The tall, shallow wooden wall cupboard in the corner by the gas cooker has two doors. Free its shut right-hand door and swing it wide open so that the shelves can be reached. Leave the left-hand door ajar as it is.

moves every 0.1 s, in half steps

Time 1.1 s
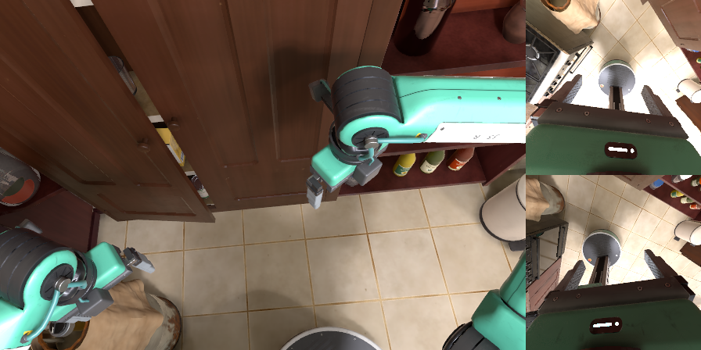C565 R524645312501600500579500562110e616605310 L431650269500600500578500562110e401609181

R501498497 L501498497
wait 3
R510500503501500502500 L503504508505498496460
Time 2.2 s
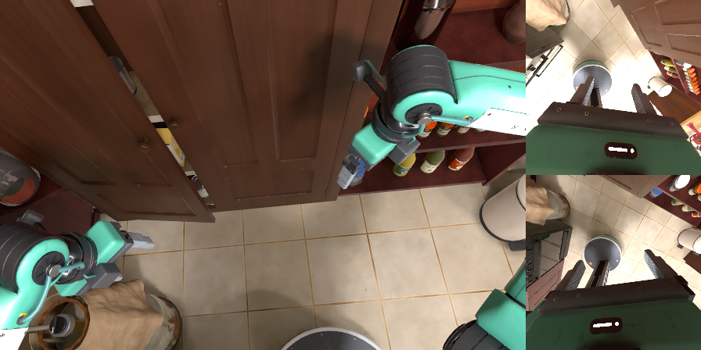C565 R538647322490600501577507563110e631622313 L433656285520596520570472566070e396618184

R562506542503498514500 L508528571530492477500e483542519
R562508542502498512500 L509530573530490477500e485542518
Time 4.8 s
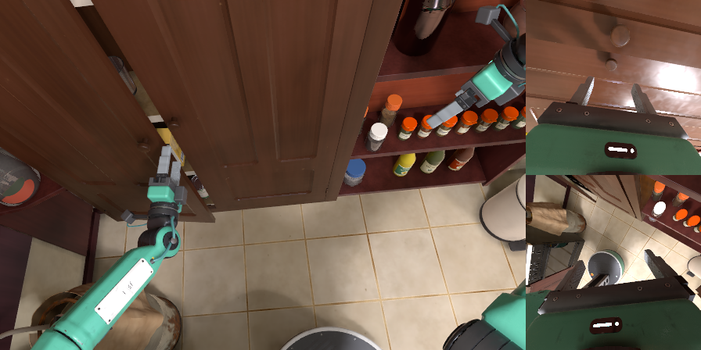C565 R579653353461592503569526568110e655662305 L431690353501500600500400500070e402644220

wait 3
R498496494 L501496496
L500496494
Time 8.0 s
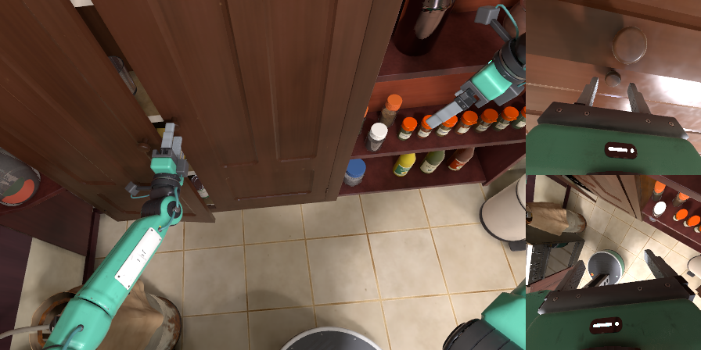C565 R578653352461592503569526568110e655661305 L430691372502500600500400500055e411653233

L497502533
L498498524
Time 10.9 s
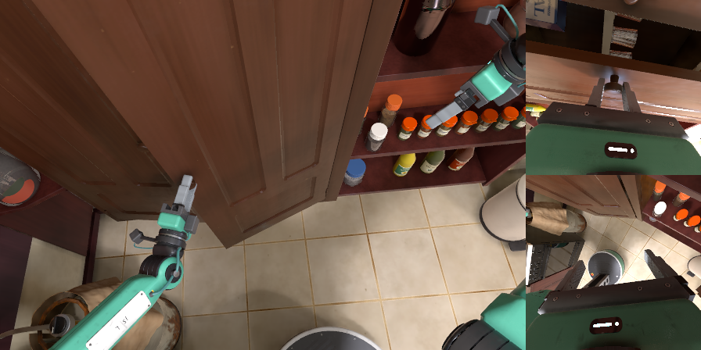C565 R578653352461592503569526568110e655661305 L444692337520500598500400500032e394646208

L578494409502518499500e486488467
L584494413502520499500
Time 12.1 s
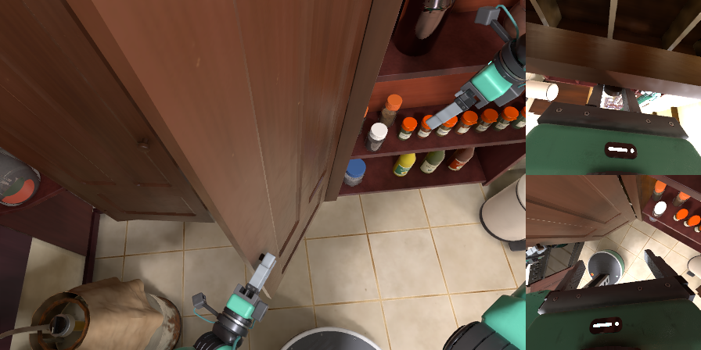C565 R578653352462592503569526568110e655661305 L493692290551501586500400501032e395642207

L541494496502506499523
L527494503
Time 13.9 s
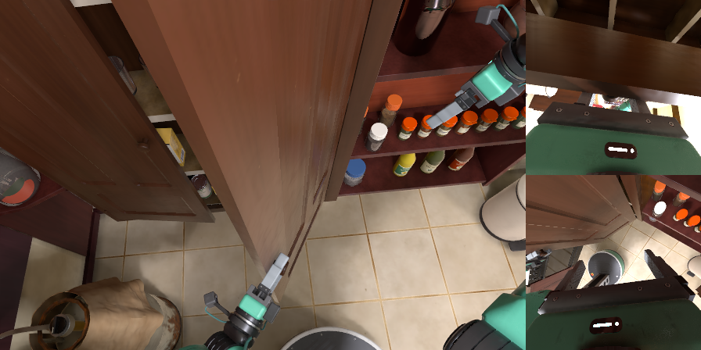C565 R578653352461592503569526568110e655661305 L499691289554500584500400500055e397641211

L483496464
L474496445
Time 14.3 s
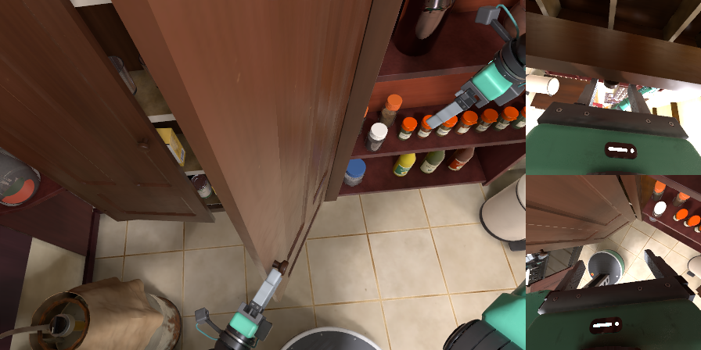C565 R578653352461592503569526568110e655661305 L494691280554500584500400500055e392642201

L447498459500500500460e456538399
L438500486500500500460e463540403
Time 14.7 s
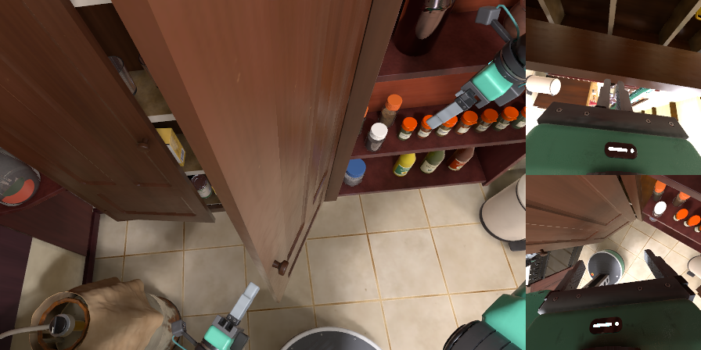C565 R578653352461592503569526568110e655661305 L482691276554500584500400500003e384650181

L452498545e492526477
R501498497 L479498554e504510524
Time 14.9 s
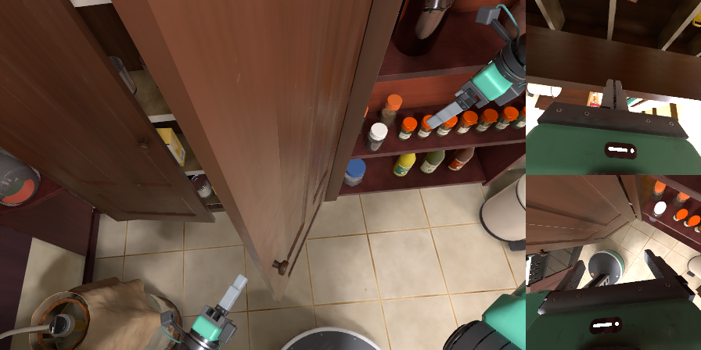C565 R578653352461592503569526568110e655661305 L476691281554501584501400500002e383653178

L510498558e513496561
L538498546e519488576
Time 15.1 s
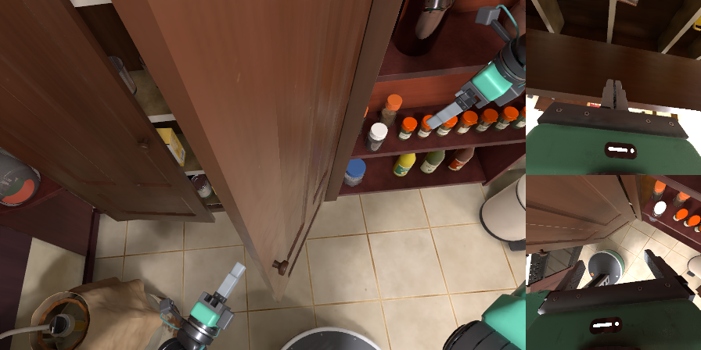C565 R578653352461592503569526568110e655661305 L476691286554500584501400500002e384653184

L552498528e523484577
L546500505500504500500e516490550
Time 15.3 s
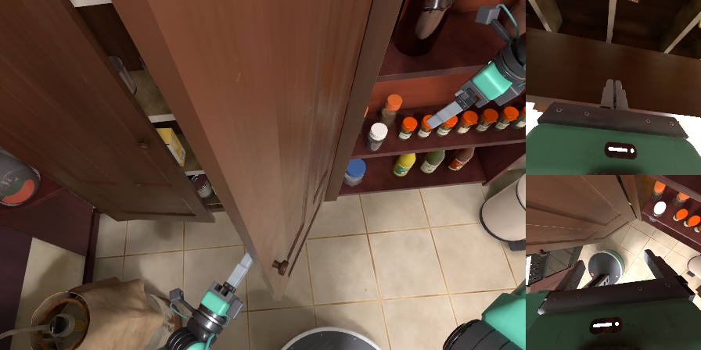C565 R578653352461592503569526568110e655661305 L482691292554501584501400500002e386651192

L535498485500508500500e508496523
L539496471502512499500e505504515
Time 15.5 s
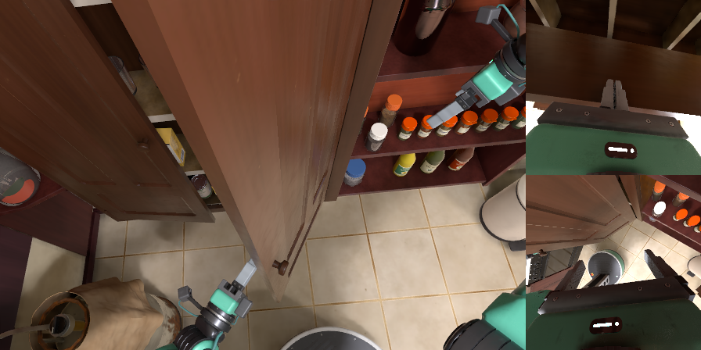C565 R579653352461592503569526568110e655661305 L486691291556501583501400500002e387651195

L556498465500516500500
L575498461500522500500
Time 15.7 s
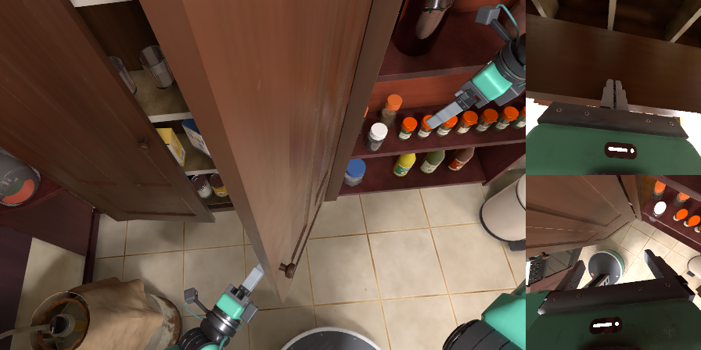C565 R578653352462592503569526568110e655661305 L491691288560500580500400500002e388651197

L584498462500524500500
L585498464500524500500
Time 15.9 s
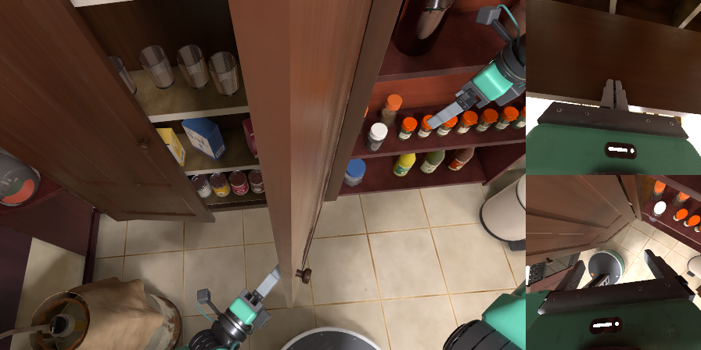C565 R579653352461592503569526568110e655661305 L500691284567501574500400500002e390652201

L585498465500524500500
L585498472500522500500e534496565
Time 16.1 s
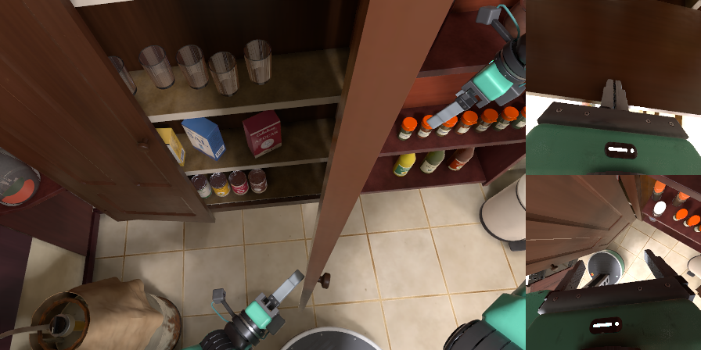C565 R579653352461592503569526568110e655661305 L510691281573501568501400500002e392653207

L587500476500522500500e539498569
L588500479501522502500e544500569
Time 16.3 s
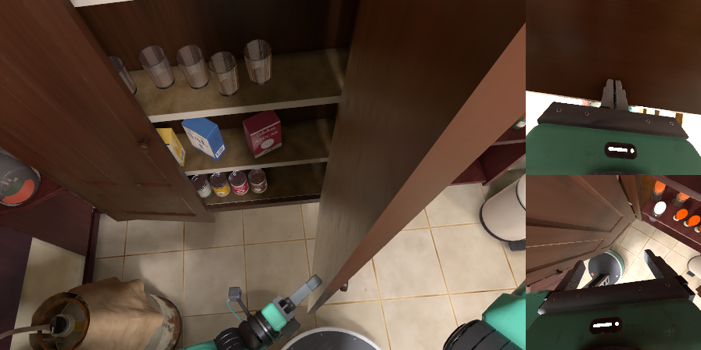C565 R578653352462592503569526568110e655661305 L519691278578501562501400500002e396652214

L589498483499520503500e548508568
L585496487500518500500e549506565
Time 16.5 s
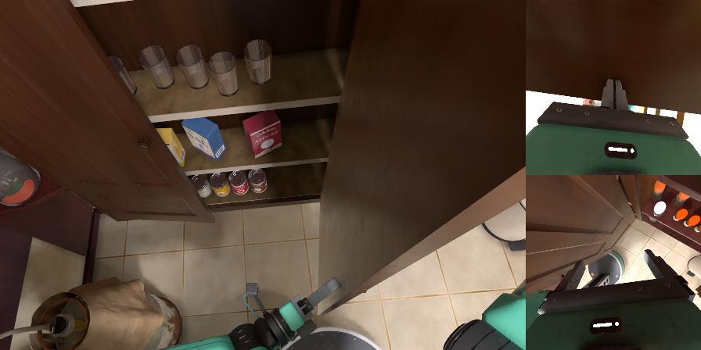C565 R578653352461592503569526568110e655661305 L526691277582501557501400500002e401652221

L577498490500518500500e549508559
L569498492500516500500
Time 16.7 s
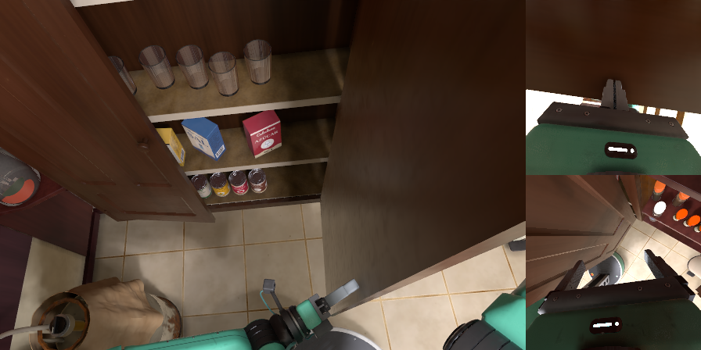C565 R579653352461592503569526568110e655661305 L537691276586501550501400501002e407652228

L564500494500514500500
L559500498500512500500
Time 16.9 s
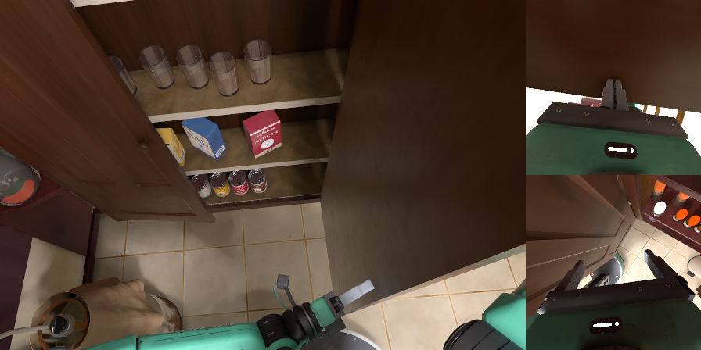C565 R579653352461592503569526568110e655661305 L544691276589502546501400501002e411653233

L552498498500510500500
L545498501501508502500
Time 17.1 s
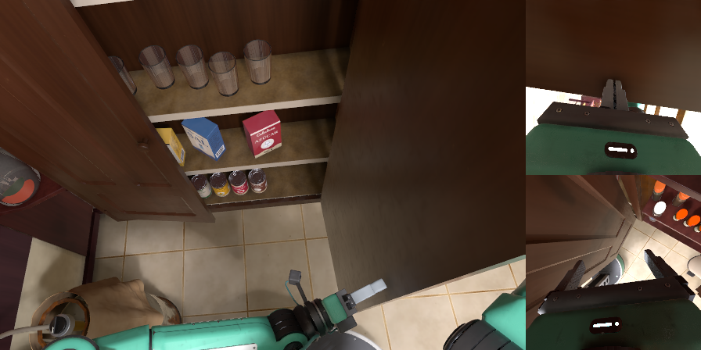C565 R578653352461592503569526568110e655661305 L550691276591502542502400501002e415654237

L539498501501508502500
L534498501500506500500
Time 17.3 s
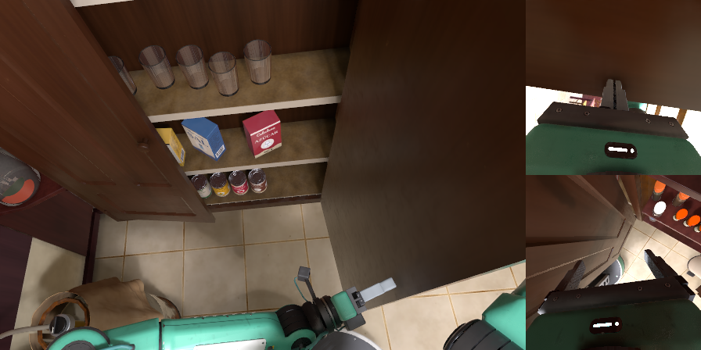C565 R579653352461592503569526568110e655661305 L553691277591502540502400500002e419654240

L527498499500506500500
L521498499500504500500
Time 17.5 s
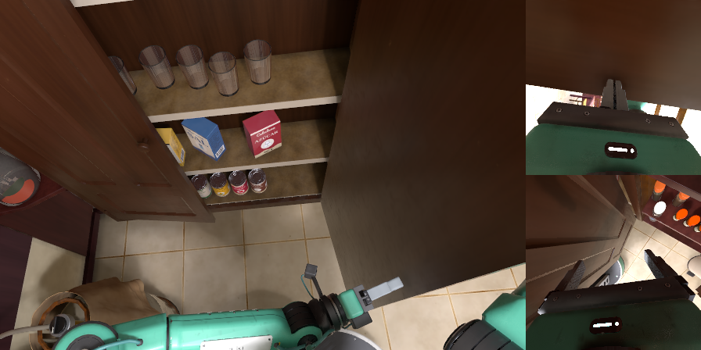C565 R579653352461592503569526568110e655661305 L557691277593502538502400501002e421655242

L516498498
L508498497500502500500
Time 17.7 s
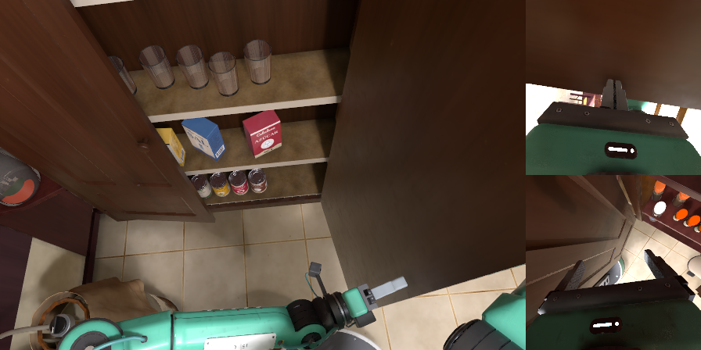C565 R578653352461592503569526568110e655661305 L559691277593502537502400501002e422655243

L501498497
hold
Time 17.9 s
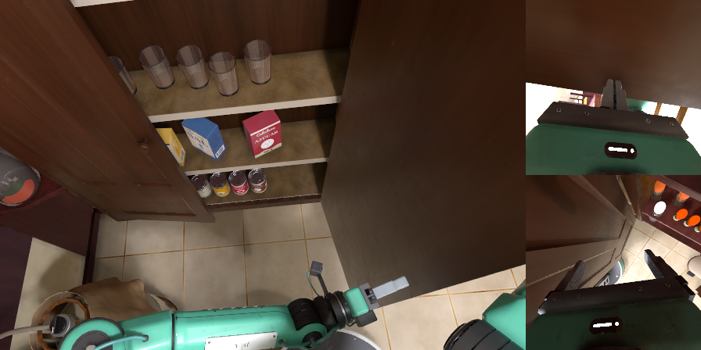C565 R579653352461592503569526568110e655661305 L560691277593502536502400501002e422656243

hold
hold
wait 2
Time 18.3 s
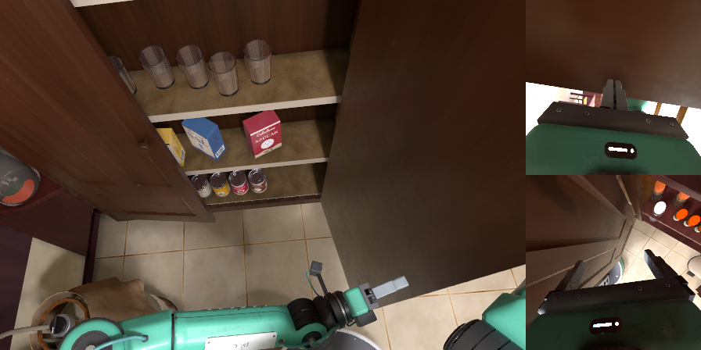C565 R578653352461592503569526568110e655661305 L559691277593502536502400501002e422656243

L487500492
L467502486500500500540
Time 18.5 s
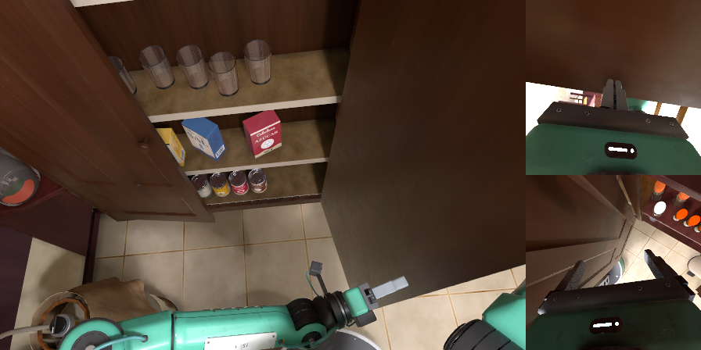C565 R579653352461592503569526568110e655661305 L559691277593502536502400501002e421656242

L445502477500500500540
L429500472502500499540
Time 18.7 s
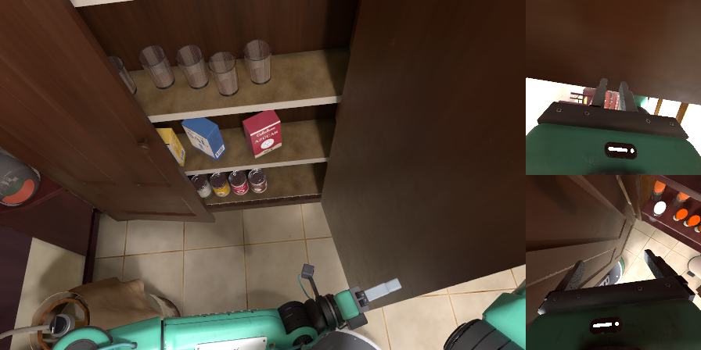C565 R579653352461592503569526568110e655661305 L553692275593503536502400501034e416658238

L424498472502500499540
L429498472500500500540e432540427
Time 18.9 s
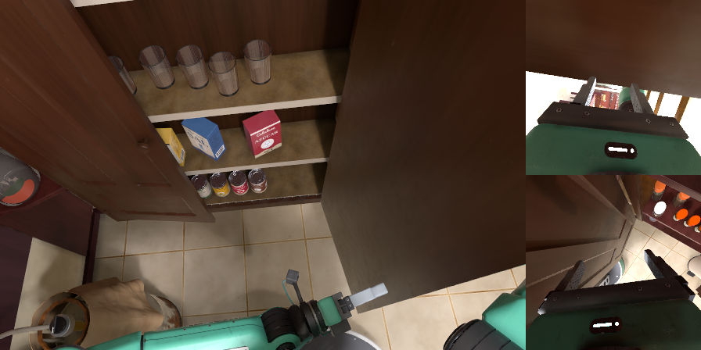C565 R578653352461592503569526568110e655661305 L545692273593502536502400500073e407662230

L445500477500500500536
L460500484
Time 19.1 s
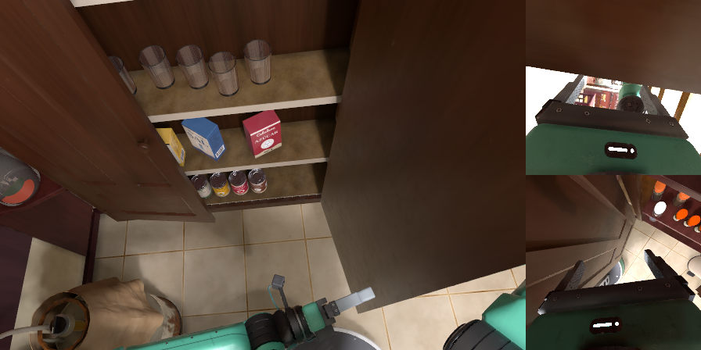C565 R578653352461592503569526568110e655661305 L538692270593502537502400500109e401666223

L480498490
hold
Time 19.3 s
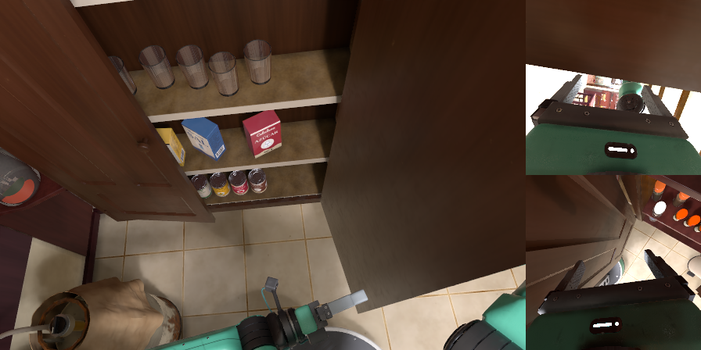C565 R578653352461592503569526568110e655661305 L535692269593502537502400501109e399669219

hold
hold
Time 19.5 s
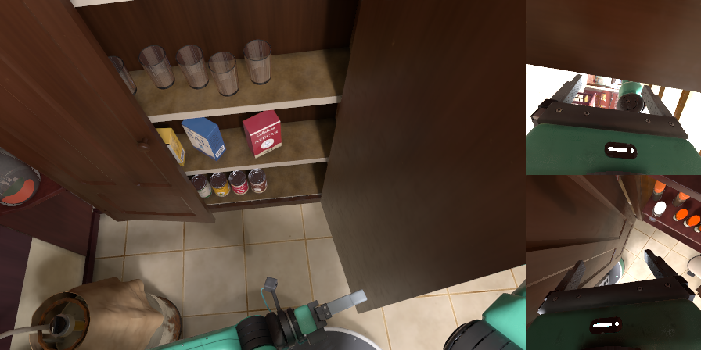C565 R579653352461592503569526568110e655661305 L536692270593502536502400501109e399669219

hold
hold
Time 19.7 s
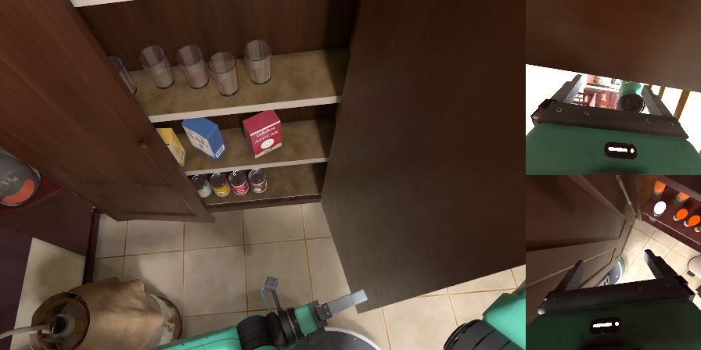C565 R579653352461592503569526568110e655661305 L536692270593502536502400501109e399669219

hold
hold
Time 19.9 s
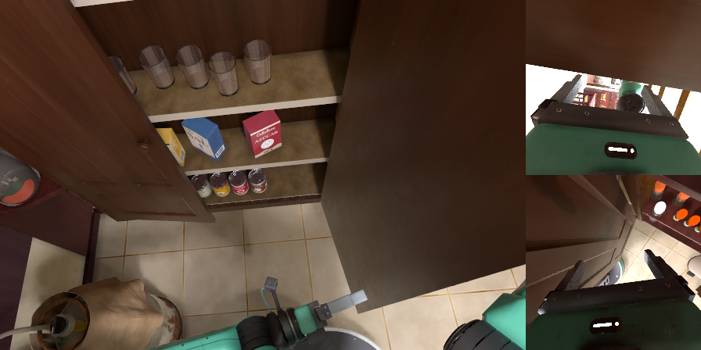C565 R578653352461592503569526568110e655661305 L536692269593502536502400501109e399669219

hold
hold
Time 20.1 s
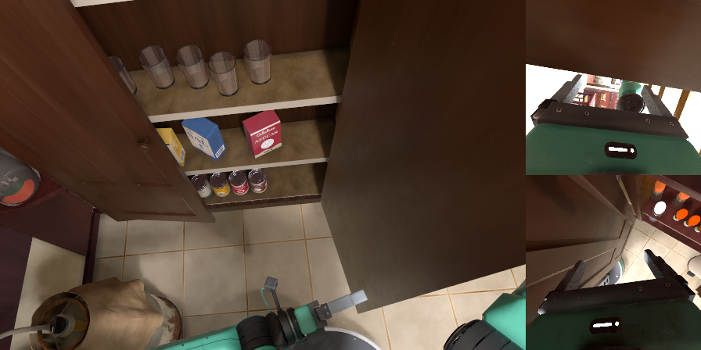C565 R578653352461592503569526568110e655661305 L536692270593502536502400501109e399669219

hold
hold
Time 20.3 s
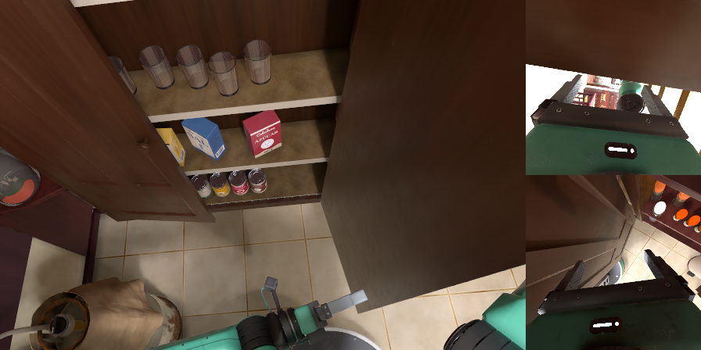C565 R578653352461592503569526568110e655661305 L536692270593502536502400501109e399669219

done
